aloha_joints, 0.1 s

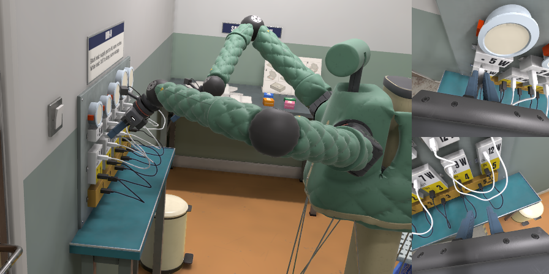R joints 132 40 -126 131 62 -71 -75, 706 -152 1005, 69 -13 -71, -18 -98 0, 28. L joints 121 52 -113 111 67 -61 -114, 864 266 1062, 71 -1 -71, 0 -100 1, 12. Torso joints 523. Base. Camera 524 1734 1591, 3 -94 -33, -100 -6 8
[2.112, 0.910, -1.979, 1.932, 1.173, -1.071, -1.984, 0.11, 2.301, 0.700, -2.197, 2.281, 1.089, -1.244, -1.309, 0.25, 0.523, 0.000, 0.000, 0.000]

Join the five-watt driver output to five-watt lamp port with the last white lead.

[2.103, 0.896, -1.975, 1.905, 1.177, -1.063, -1.995, 0.00, 2.301, 0.699, -2.197, 2.281, 1.089, -1.244, -1.309, 0.25, 0.523, 0.000, 0.000, 0.000]
